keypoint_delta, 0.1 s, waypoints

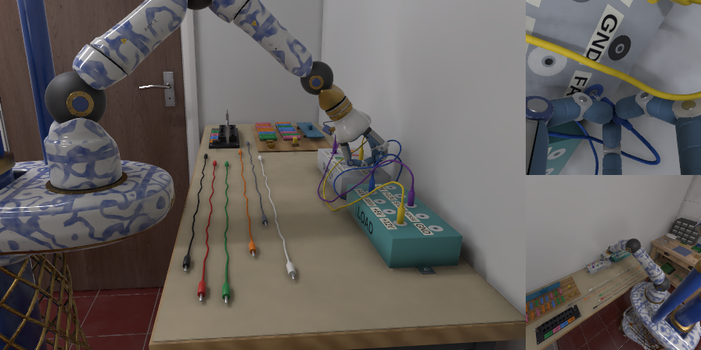R 276 282 974, 62 79 4, 78 -62 7, 7, tips 0 -10 129, 11 5 132, -12 5 132. Base. Camera 1215, 0 31 95, 100 0 0

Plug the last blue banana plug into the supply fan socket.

R501500500504496501492505500t500501500i492497495m508497495 B500499500
